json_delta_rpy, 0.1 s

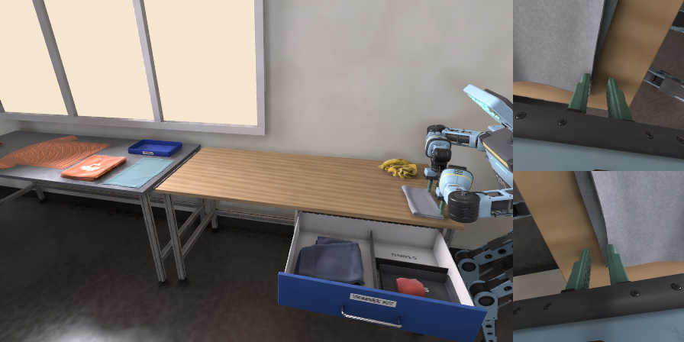R 341 -184 208, -1 -1 -100, 100 3 -1, 24. L 331 31 208, -2 1 -100, -100 -2 2, 24. Base. Camera 848 1417 1031, 26 -86 -44, -96 -28 -3

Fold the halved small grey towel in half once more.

{"right": {"position": {"x": -3.7, "y": 0.0, "z": 3.0}, "rotation": {"roll": 0.0, "pitch": 0.6, "yaw": 0.0}}, "left": {"position": {"x": -3.8, "y": 0.0, "z": 2.7}, "rotation": {"roll": 0.0, "pitch": 0.7, "yaw": 0.0}}}
